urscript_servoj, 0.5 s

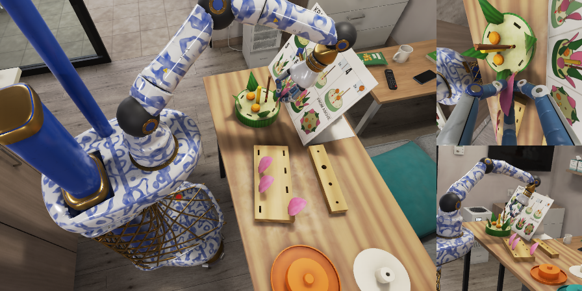R joints -16 53 -53 75 41 99 17, 509 -61 138, -37 25 -89, 48 -77 -42, 3, tips 0 -12 146, 7 5 145, -6 4 145. Torso joints 570. Base. Camera 55 -512 795, 23 49 -84, 88 -48 -4
servoj([-0.2869, 0.9241, -0.9317, 1.3130, 0.7087, 1.7236, 0.3042])
rq_move(250)
set_thumb([0.000, -0.012, 0.146])
set_index([0.007, 0.005, 0.145])
set_middle([-0.006, 0.004, 0.145])
set_torso([0.570])
set_base([0.000, 0.000, 0.0000])

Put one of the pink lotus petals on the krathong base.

servoj([-0.3114, 0.9694, -0.9306, 1.3322, 0.7846, 1.6897, 0.3582])
rq_move(254)
set_thumb([0.000, -0.001, 0.140])
set_index([0.001, -0.003, 0.140])
set_middle([0.001, -0.006, 0.139])
set_torso([0.572])
